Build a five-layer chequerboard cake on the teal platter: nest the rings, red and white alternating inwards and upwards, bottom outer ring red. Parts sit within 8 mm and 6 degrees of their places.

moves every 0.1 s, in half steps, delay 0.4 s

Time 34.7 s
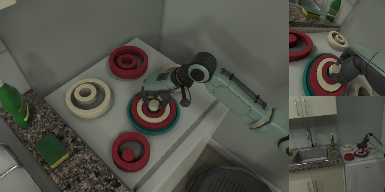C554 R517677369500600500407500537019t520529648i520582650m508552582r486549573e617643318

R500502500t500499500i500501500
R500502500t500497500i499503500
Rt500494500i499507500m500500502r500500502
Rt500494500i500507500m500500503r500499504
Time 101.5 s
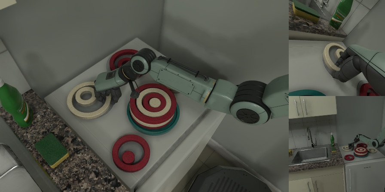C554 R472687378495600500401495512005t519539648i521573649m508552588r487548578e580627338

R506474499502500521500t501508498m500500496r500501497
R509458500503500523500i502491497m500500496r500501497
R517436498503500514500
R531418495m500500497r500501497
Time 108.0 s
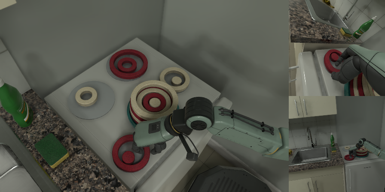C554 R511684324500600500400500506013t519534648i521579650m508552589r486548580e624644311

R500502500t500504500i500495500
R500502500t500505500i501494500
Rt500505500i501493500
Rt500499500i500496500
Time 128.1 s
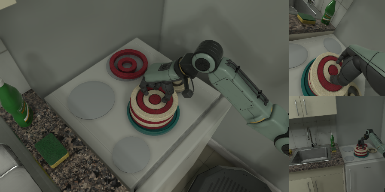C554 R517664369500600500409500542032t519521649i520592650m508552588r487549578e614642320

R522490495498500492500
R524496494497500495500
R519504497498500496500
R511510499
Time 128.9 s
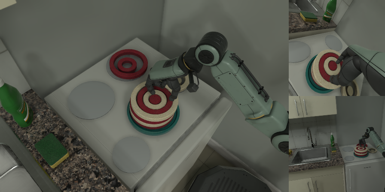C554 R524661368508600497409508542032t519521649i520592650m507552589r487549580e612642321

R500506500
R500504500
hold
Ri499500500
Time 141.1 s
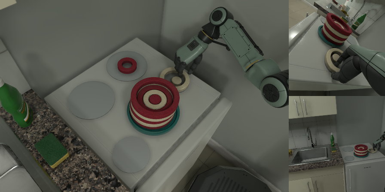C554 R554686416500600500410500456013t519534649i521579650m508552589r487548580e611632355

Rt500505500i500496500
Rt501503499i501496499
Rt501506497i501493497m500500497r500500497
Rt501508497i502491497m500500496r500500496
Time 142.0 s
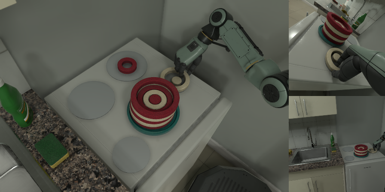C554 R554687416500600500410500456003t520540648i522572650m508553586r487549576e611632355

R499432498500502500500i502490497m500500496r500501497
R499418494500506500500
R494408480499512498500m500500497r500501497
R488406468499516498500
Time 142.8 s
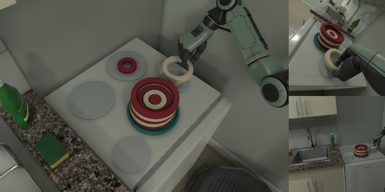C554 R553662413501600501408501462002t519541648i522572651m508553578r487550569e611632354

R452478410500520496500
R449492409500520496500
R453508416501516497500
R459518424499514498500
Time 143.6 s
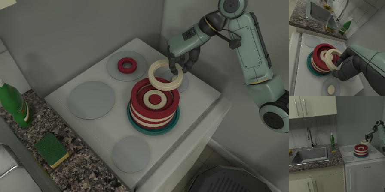C554 R536646379505600502401505490003t520541649i522572651m508554576r486551568e608639334

R496506493
hold
R500500500
hold
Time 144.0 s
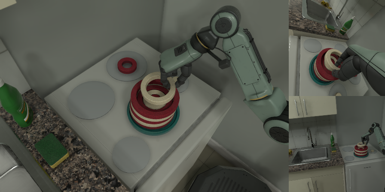C554 R531650370506600501400506495003t520541649i522572651m508554576r486551568e610640328

R500500500500502500500
R498508501498502501500
R498516501497500499500
R501522502
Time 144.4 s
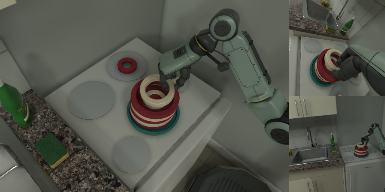C554 R530651370506600501400506495003t520541649i522572651m508554576r486551568e610640328

R501524502t501506499i500493498
R500522500t500502499i500498499
R502516499t500499500i500501500
R500510500
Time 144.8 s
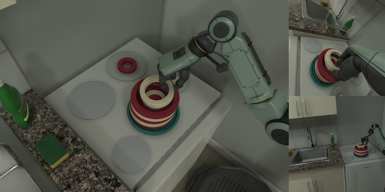C554 R530653370506600500400506496002t520541649i522572651m508554576r487551568e611641328

Rt500499500
R500502500t500499500i500501500
Rt500497500i500503500
R500502500t500493500i499507499m500499503r500499503
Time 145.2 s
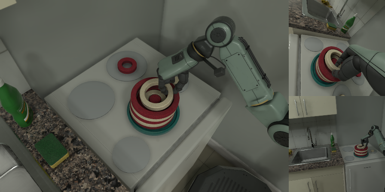C554 R530658370506600500400506496004t520540649i521573651m508554576r487551568e612641326

Rt500494500i499505499m500497505r500498507
Rm500499509r500497508
Rt500499500m500500508r500498508
R500498500t500499500
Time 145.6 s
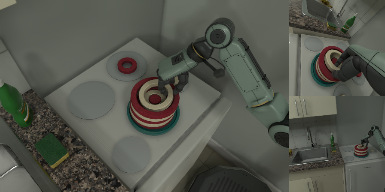C554 R530658370506600500400506496008t519538649i521575651m508554576r487551568e612641326

R500490500m499499504r500500503
R497480504500502500500m499500503
R489478517500504500500r500500501
R479480533500506500500m500501502
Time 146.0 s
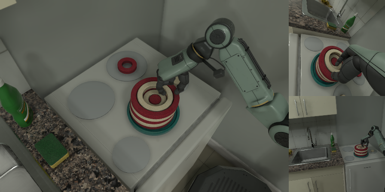C554 R530658370506600500400506496014t519533649i521580650m508552585r487548577e612641326

R468486552500508500500
R460494567501510502500
R453502575501514502500
R452510578501518502500
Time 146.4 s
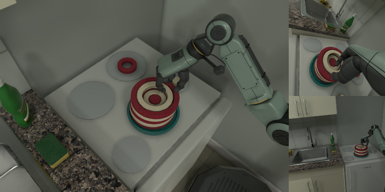C554 R529654373506600500400506498014t519533649i521580650m508552589r487548579e608640330

R451518581501518502500
R451524581501518502500
R452530578504520503500
R453538575504520503500
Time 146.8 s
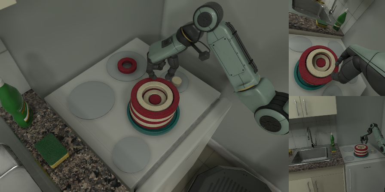C554 R519654388506600499400506507015t519532649i521580650m508552590r487548579e600635340

R456546572502520504500
R458550568502518504500
R466552560504514503500
R471552549504512503500
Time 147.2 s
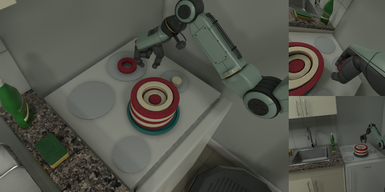C554 R508660406505600498402505521015t519532649i521580650m508552590r487548579e592629348

R478546536503510501500
R484536526503508501500
R489526517
R494518510
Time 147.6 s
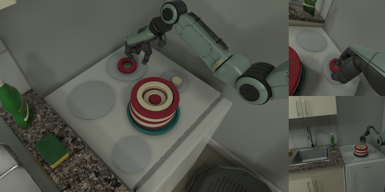C554 R500671420504600498406505533015t519532649i521580650m508552590r487548579e586622355

R498508505501502502500
hold
hold
hold
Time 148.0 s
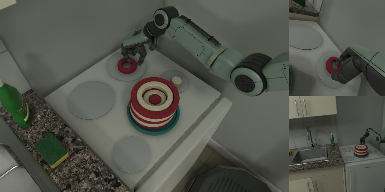C554 R496678425504600498407504537015t519532649i521580650m508552590r487548579e584619358

R500514500
R500526500
R502526499
R501520502
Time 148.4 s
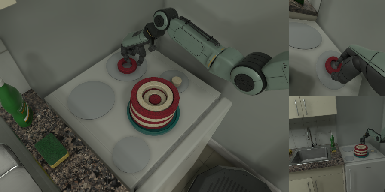C554 R496679426503600498408504538015t519532649i521580650m508552590r487548579e584620358

R500516500
R500510500t500502500
R502508499t500505500i500496500
R500504500
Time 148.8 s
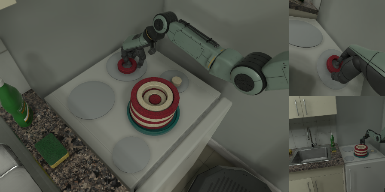C554 R496683426503600498407504538015t519532649i521580650m508552590r487548579e584619358

R500502500t500504500
Rt500504500i500496500
Rt500504500i500496500
R500500500t500504500i500496500
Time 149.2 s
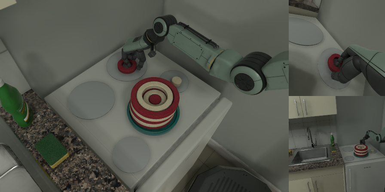C554 R497686426503600498408504538011t519535649i521578650m508552590r487548579e584619358

Rt500501500i500499500
Rt501505498i501495498m500500497r500501498
R500500500m500499496r500500496
R500494500t500506498i501494498
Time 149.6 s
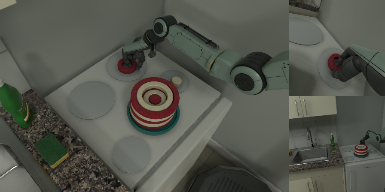C554 R496686426503600498408504538005t519539649i521574650m508552590r487548579e584619358

R499482498m500500496r500500497
R499468498m500500496r500500497
R503456496m500500496r500500497
R504440491499502498500m500500496r500501497
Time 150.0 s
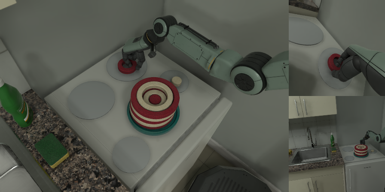C554 R496686426503600498407504538004t520540648i521574650m508552586r487548576e584619358

R507430483
R513422469498502496500
R521420453498504496500t501505499m500501499r500501499
R527428439498504496500
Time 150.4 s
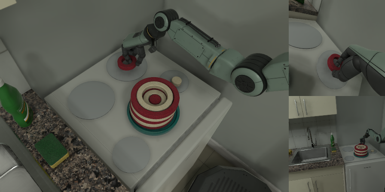C554 R497676425503600498408504538003t519540648i521573650m508552582r487549573e585621357

R533442427497502495500
R536454421497502495500
R536466417497504495500
R539476413497504495500
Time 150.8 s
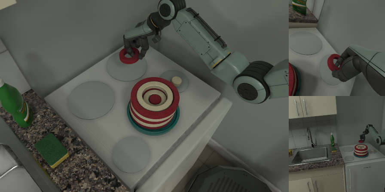C554 R501659415505600498409505541004t519541648i521573650m508553580r487550571e587625351

R540484408497502495500
R540494408497502495500
R540502410495504496500
R537506418495502496500
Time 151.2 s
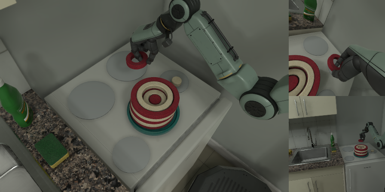C554 R510650397507600497410508543004t519541648i521573650m508553579r487550571e593632341

R533510427497502495500
R526512442
R522512455
R513508469
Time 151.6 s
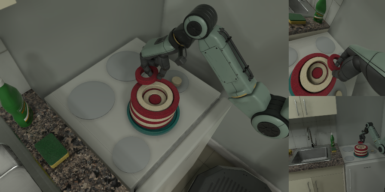C554 R519650377509599496411510545003t519541648i521573650m508553579r487550571e601638330

R508506480
R504504491
Rt502505499i500495499
hold
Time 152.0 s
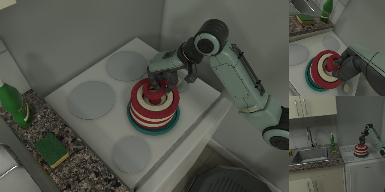C554 R523652367511599495412512546003t519541648i521573650m508553579r487550571e607640324

hold
R501506502499500503500
R502514504501502506500
R501516502
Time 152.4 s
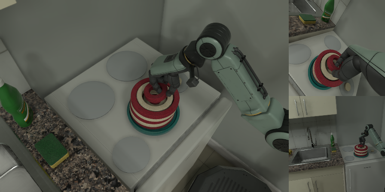C554 R524653366511599495412512546003t520541648i521574650m508553579r487550571e608641323

R500514500t500503499i500496499
R500516500t500501500i500499500
R498514501t500499500i500501500
R500508500
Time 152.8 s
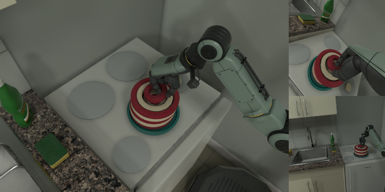C554 R524655366508600495412510547003t520541648i521574650m508553579r487550571e610641322

Rt500499500i500501500
R500502500t500499500
Rt500497500i499503500
Rt500494500i499504500m500500502r500499503
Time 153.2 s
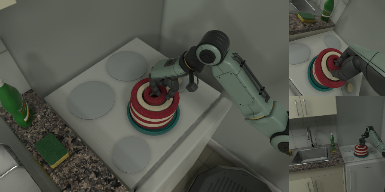C554 R524658366508600495412510546005t520540648i521575650m508553579r487550571e611642321

Rm500501504r500499505
Rt500496500m500502505r500499506
Rm500501504r500499505
R500498500r500499504
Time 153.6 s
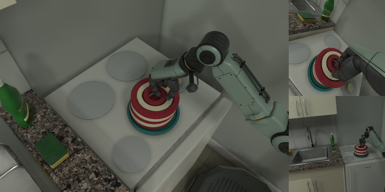C554 R524658366508600495412510547010t520537648i520578650m508553580r487550571e612642321

R500490500t500495500i500504499m500500502
R501480502t499492500i499507499m500500502
R505472511t499489500i499510500
R512466523501500502500t500491500i499508500m500499502
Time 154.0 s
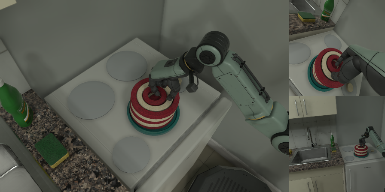C554 R524658366508600495412509547015t520533648i520580650m508554585r487548578e612642321

R521472545
R531486565501502502500i500502500
R536506576502502504500m500499501
R538524579504502503500m500499501
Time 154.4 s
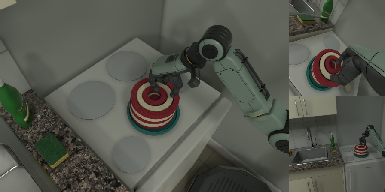C554 R525652369507600496412509547030t519523648i519589650m508554587r487548579e609641323

R539540577504502503500m500499501
R536550571505502504500
R532560562505502504500
R528568555503504505500
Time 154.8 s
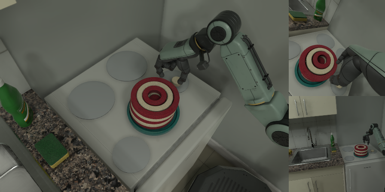C554 R533653385505600497412506548033t519520648i519591650m508553589r487548579e611641328

R524568546
R517564534504502503500
R511554526
R508542516
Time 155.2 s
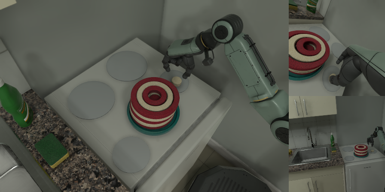C554 R540666400502600498413502549032t519520648i519591650m508552589r487548579e616641328

R505528511503500501500
R503518505
R501508502
hold
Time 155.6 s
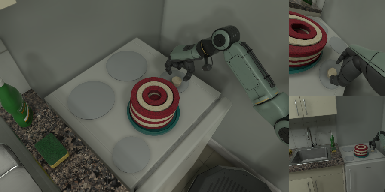C554 R543678406500600499413501550032t519520648i519591650m508552589r487548579e618642327

hold
hold
R500508500
R500518500
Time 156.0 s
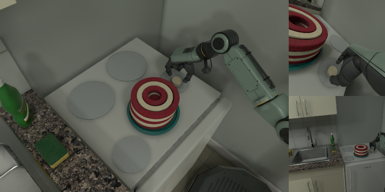C554 R543680407500600500413500550032t519520648i519591650m508552589r487548579e619642326

R500518500
R500514500
R500510500
R500508500t500502500i500499500
Rt500505500i500495500
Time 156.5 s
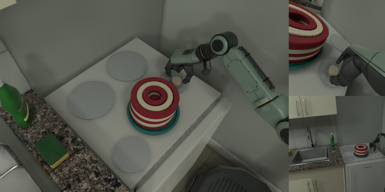C554 R543683407500600500413500550032t519520648i519591650m508552589r487548579e619642326

R500502500
R500502500t500504500i500495500
R500502500t500504500i500496500
Ri500496500
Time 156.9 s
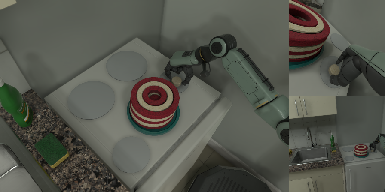C554 R543685407500600500413500550030t519522648i519590650m508552589r487548579e619642326

R500500500t500503500i501496500
Rt500499500i501495500
Rt500502500i500497500
Rt500504499i500497499m500500497r500500497
